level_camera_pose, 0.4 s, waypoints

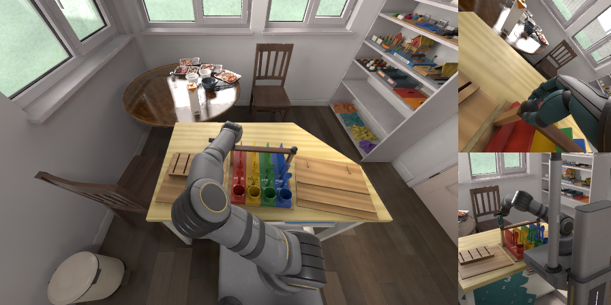R 13 579 508, 0 100 0, 15 0 99, 22, tips 11 22 104, 18 55 105, 4 57 105. Base. Head 0 52. Camera 751, 0 78 62, 100 0 0
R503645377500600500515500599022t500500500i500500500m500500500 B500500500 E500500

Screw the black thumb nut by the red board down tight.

R504645377500600499504500600027t500497500i500504500m500504500
